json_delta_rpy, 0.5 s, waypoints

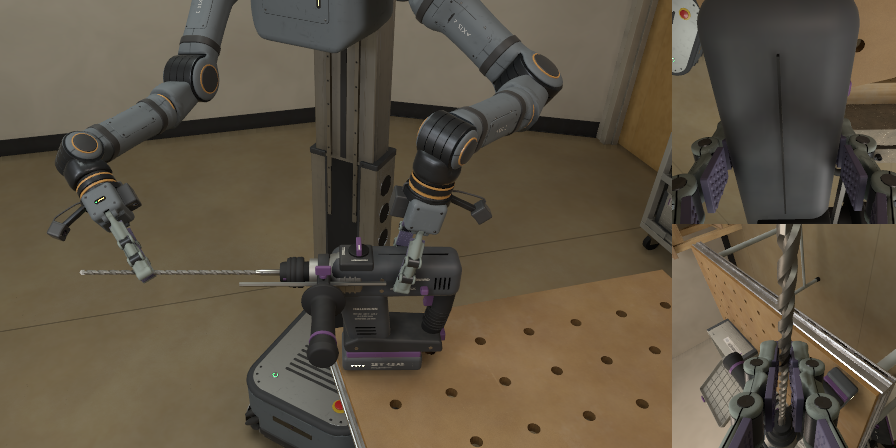R 662 58 193, 29 80 -52, -53 -32 -79, 7. L 457 407 196, 11 -19 -98, 86 51 0, 64. Camera 1157 708 802, -71 -42 -57, -51 86 0

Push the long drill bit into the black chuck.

{"right": {"position": {"x": -8.2, "y": 13.7, "z": 1.1}, "rotation": {"roll": 0.2, "pitch": 0.0, "yaw": 0.0}, "grip": 0.00}, "left": {"position": {"x": -0.1, "y": 0.5, "z": -0.4}, "rotation": {"roll": 0.3, "pitch": -0.3, "yaw": -0.9}, "grip": 0.51}}
